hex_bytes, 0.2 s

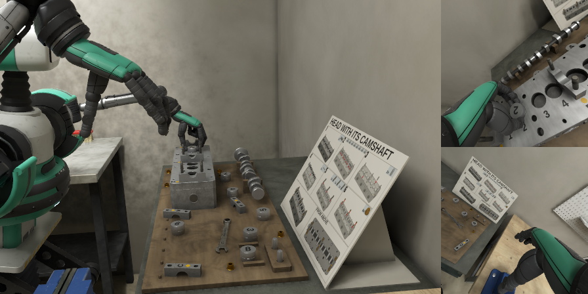R -152 127 616, 1 100 0, 100 -1 7, 96, tips 15 -12 123, 21 106 124, 4 106 125, -13 107 122, -28 104 102. L -117 377 1434, 0 100 0, -100 0 -7, 28, tips 16 -23 125, 24 -66 126, 6 -66 125, -11 -43 56, -22 -42 51. Base. Camera 1341, -1 26 97, 100 5 0

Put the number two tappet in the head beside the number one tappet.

80080080080080080000080080080080080080080080080080080080080080080080E8017FD800800800D997FA8CD83281278982B8007D0817800800800800800800800800800
